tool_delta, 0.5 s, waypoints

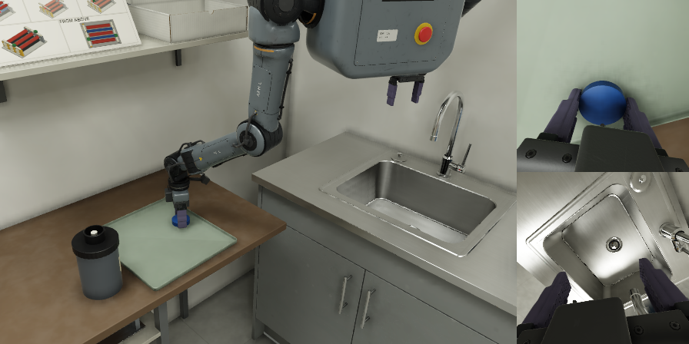R 525 517 1531, 0 100 0, 93 0 37, 94. L -224 870 1274, 0 100 0, -27 0 96, 58. Base. Camera 888, 2 47 88, 100 -4 0

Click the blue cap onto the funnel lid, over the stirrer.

R500500500 L521478461500500497488 B500500500
